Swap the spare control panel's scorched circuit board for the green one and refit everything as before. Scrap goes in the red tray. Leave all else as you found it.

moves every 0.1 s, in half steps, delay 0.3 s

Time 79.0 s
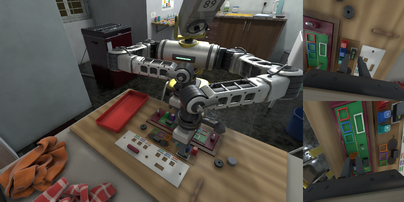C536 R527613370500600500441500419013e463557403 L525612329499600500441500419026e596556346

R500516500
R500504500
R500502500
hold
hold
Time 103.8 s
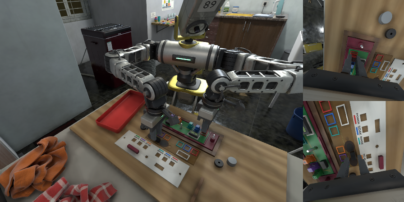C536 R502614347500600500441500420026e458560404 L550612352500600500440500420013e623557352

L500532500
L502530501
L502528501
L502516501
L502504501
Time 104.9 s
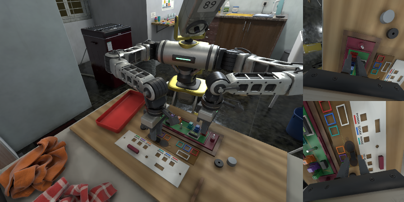C536 R502614347500600500441500420026e458560404 L550614352500600500440499420013e622558352

R503528499
R500528500 L500498500
R500518500 L498486499
R500506500499500502482 L499472497500500500503
L506460487e508478506
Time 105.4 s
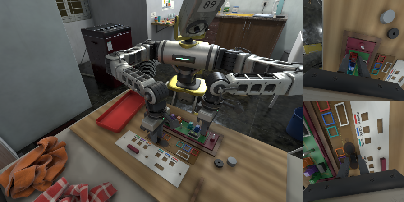C536 R502618346500600500441500420026e459562404 L550614352500600500439500421025e622558351

R500500500500500500500 L514458473500498500508
L528472447
L538494425500500500503
R500494500 L544514417500498500500
R500486500 L541526418
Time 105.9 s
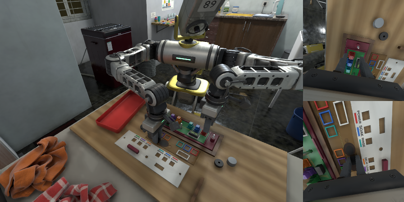C536 R502620346500600500441500420015e459563404 L552606348500600500440500420036e623555353

R500476500 L538532425
R499470502500502500500 L534534434
R493462516500510500500 L526528452
R482460536500522500500 L515518467
R465472559500536500500e444478541 L507508484
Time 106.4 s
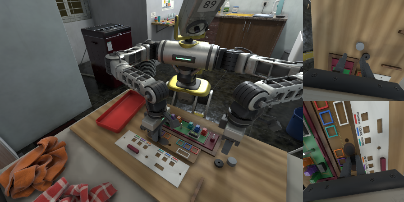C536 R502616346500600500440500420015e459562404 L563611327500600500440500420039e629559355

R454490578501550498500e429486556
R449500589501556498500e425494565
R450502592501556498500e429498571
R451502590502556501500e436496574
R449502589502558501500
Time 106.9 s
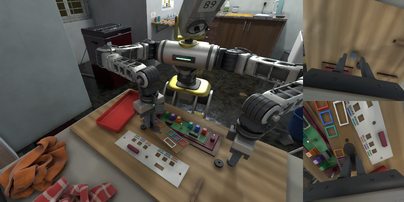C536 R494610360500600499419500442015e448557412 L566615321500600500440500420039e630561355

R449500589503558499500
R450500592501558498500
R451502590500556500500
R450502587502556501500
R451502583503554499500
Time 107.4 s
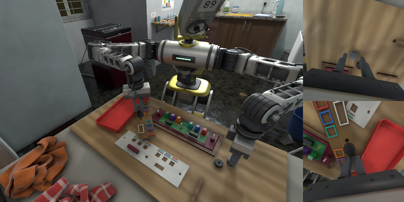C536 R481610384500600500400500490015e431556433 L566614321500600500440500420039e630561355

R457500577500548500500
R467500558500536500500
R478500538500524500500e497498551
R489500519502512501500e497498525
Re499498506
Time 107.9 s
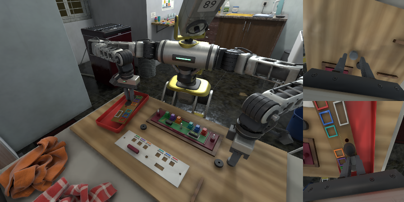C536 R468610406500600499407500537015e422559459 L566614321500600500440500420039e630561355

hold
hold
R501508498
R501518498498500499500
R500528500
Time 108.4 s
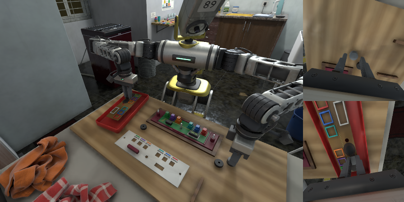C536 R466610410500600500410500545015e421559465 L566615321500600500440500420039e630561355

R500532500
R502530501
R501522498
R500510500
R500502500
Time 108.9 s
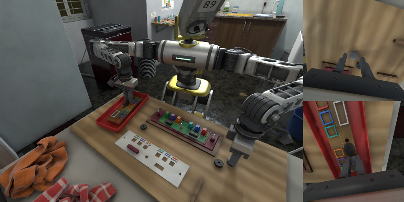C536 R466616409500600500410500545015e421561466 L566614321500600500440500420039e630561355

hold
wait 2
R500500500500500500510 L498512499
R500498500 L498522499e500500500
R500492500 L500528500
R500482500 L499524502
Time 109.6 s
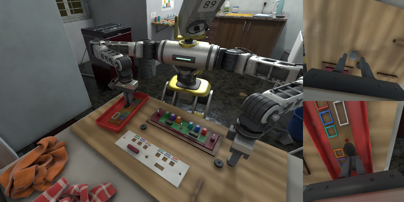C536 R466618409500600500410500544015e421562465 L566614321500600500440500420039e630561355

R500472500 L499516502
R500466496 L500506500502500501467
R505460480500490500500
R508460458500478500500
R514474430500462500500
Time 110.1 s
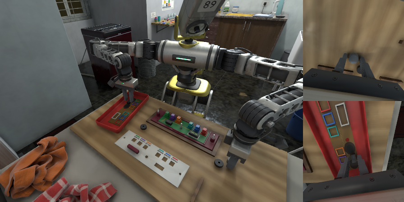C536 R466615409500600500410500545025e421561466 L566620321500600500440500420039e630562355

R518490407500450500500e519484410
R521500395500444500500e526488402 L498490499
R519502394500442500500e535492404 L497478501
R519506394500442500500 L490460513
R521508395500444500500 L479446528
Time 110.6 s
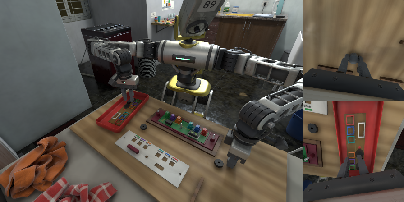C536 R469607395500600500402500520025e423557451 L566620321500600501440500420027e630562355

R521510395497444501500 L462436546
R519514394497444501500 L449440560
R519518394498444499500 L442450570500500500500
R518520396498444499500 L440460574e461470489
R518518401497446501500 L440476574e455472488
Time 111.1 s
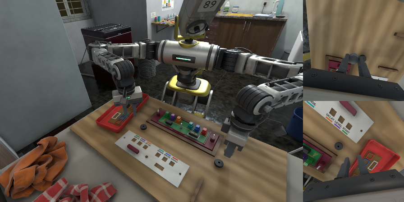C536 R475608367500600501405500468025e434557427 L561609327500600500440500420027e628558354

R517518409497450501500 L443490569e455480488
R512514429497462501500 L456498553
R506510452499476502500 L471500535
R502506477499488502500 L485500518
L495500506500500500500
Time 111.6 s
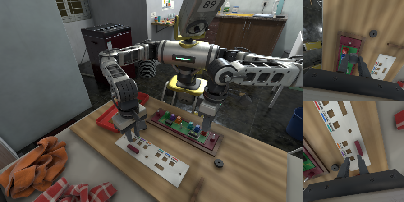C536 R480613341500600501432501427025e453561408 L546600346500600500440500420027e617552351

R498500499498500499500
hold
R498502499
R498510499
R496518498
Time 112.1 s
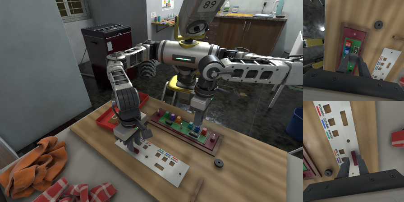C536 R481614335500600500441500419025e460562403 L542600351500600500441500420027e614551350

R496524498
R498526499
R500518500
R502506501498500499500
hold
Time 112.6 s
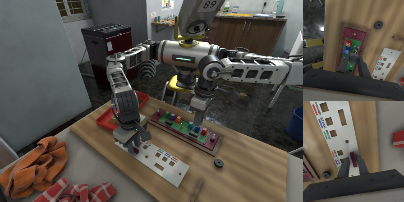C536 R481617334500600500441500420025e460564403 L542600351500600500440500420027e614551350

R500500500
hold
R500500500500500500482
R500500500
hold
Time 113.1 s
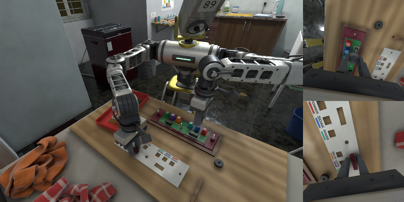C536 R481620334501600499441500420025e459565404 L542600351500600500440500420027e614551350

hold
R500496500
R500490500
R500482500e503480497
R500474500e503478497
R502458501 L500500500
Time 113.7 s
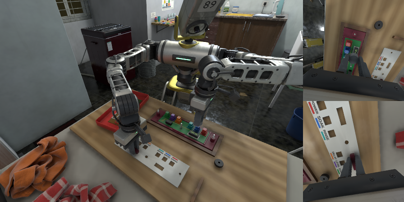C536 R481619334500600499441500420013e459565404 L542600351500600500440500420027e614551350

R506440505
R524444520
R551466543
R571488562
R579496568
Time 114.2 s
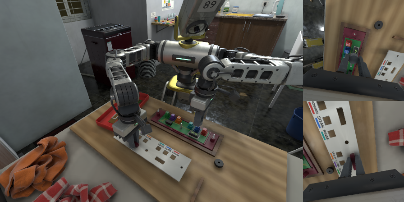C536 R482609335500600499440500420013e459560404 L542600351500600500440500420027e614551350

R581502569e490490507
R582504567503500499500
R578504566
R574504564
R561502554
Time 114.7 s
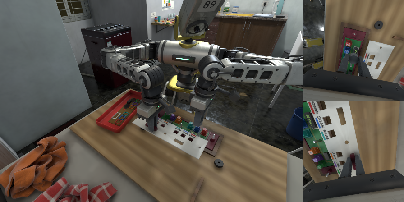C536 R501606352500600499440499420013e454556408 L542600351500600500440500420027e614551350

R544502538
R526502520
R511500509
hold
hold
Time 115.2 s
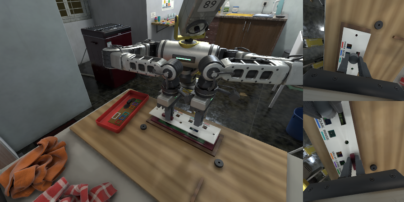C536 R516607365500600500440500420013e456556406 L542600351500600500440500420027e614551350

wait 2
R501504498
R499508497
R498512499e500498500
R500514500
R500514500
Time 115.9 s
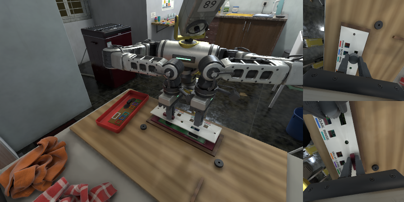C536 R517607366500600500441500420013e457556406 L542600351500600500440500420027e614551350

R500514500
R500514500
R500514500
hold
hold
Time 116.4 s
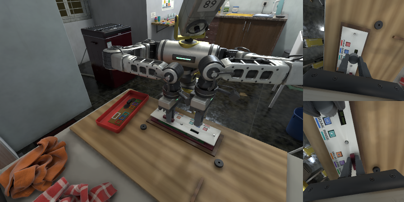C536 R517611366500600500441500420013e457557406 L542600351500600500440500420027e614551350

hold
hold
R500504500501500503512
hold
hold
R500500500
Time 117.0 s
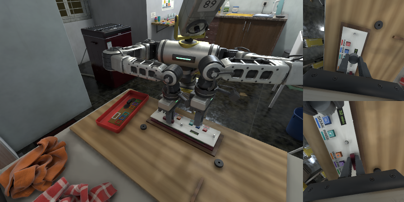C536 R517612366501600500441500420013e456558406 L542600351500600500440500420027e614551350

R500492500
R500480500
R487472499500494500506 L494500504
R463472499500480500500 L481500513
R435482497500466500508 L463500525
